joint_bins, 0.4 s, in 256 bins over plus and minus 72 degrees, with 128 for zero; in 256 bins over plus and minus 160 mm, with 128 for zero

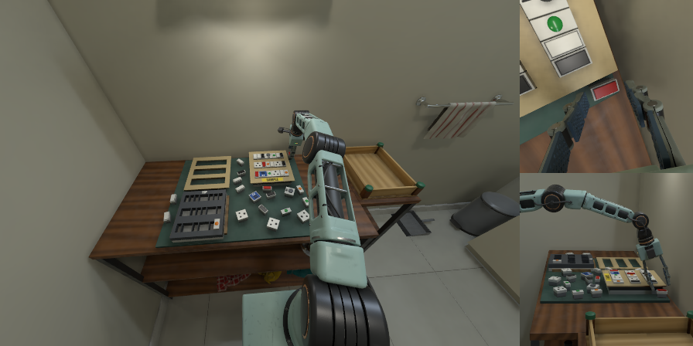R joints 14 74 15 35 -16 51 -88, 818 -120 80, 36 -4 -93, 93 -9 36, 57. Torso joints 421. Base. Camera 1 129 711, 71 -5 -70, -8 -100 0

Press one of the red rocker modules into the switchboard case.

127 134 128 121 128 128 126 105 128 128 128 128
